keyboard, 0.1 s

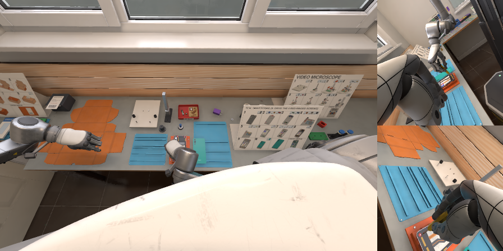R -83 717 233, -2 100 1, -57 -2 82, 4, tips 17 42 133, 26 62 135, 7 62 135, -11 36 73. L -408 598 219, 30 95 0, -95 30 0, 0, tips 23 -48 87, 19 -50 134, 6 -47 80, -11 -44 71. Base. Head -18 60. Camera 838, 0 87 50, 100 0 0

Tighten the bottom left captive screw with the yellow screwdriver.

R> r1 x4
